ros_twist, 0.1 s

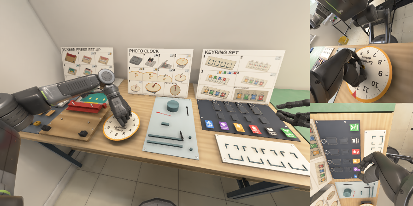R 498 -379 973, 55 66 -50, -32 -38 -87, 10, tips 15 35 124, 23 59 125, 6 59 125, -10 41 66, -22 39 60. L 449 237 841, -2 -3 -100, 72 69 -3, 5, tips 18 -33 106, 19 -60 108, 7 -45 64, -10 -43 56, -22 -41 52. Base. Head 10 32. Camera 175 15 1254, 72 15 -68, 17 -99 -3

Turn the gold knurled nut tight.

right_twist: {linear: {x: 0.000, y: 0.000, z: 0.000}, angular: {x: 0.00, y: 0.00, z: 0.00}}
right_gripper: {position: 0.009}
right_thumb: {thumb_x: 0.000, thumb_y: 0.000, thumb_z: 0.000}
right_index: {index_x: 0.000, index_y: 0.000, index_z: 0.000}
right_middle: {middle_x: 0.000, middle_y: 0.000, middle_z: 0.000}
right_ring: {ring_x: 0.000, ring_y: 0.000, ring_z: 0.000}
right_little: {little_x: 0.000, little_y: 0.000, little_z: 0.000}
left_twist: {linear: {x: -0.006, y: -0.006, z: -0.001}, angular: {x: -0.04, y: 0.01, z: -2.03}}
left_gripper: {position: 0.000}
left_thumb: {thumb_x: 0.000, thumb_y: 0.000, thumb_z: 0.000}
left_index: {index_x: 0.000, index_y: 0.000, index_z: 0.000}
left_middle: {middle_x: 0.000, middle_y: 0.000, middle_z: 0.000}
left_ring: {ring_x: 0.000, ring_y: 0.000, ring_z: 0.000}
left_little: {little_x: 0.000, little_y: 0.000, little_z: 0.000}
cmd_vel: {linear: {x: 0.000, y: 0.000}, angular: {z: 0.00}}
head: {pan: 0.00, tilt: 0.00}
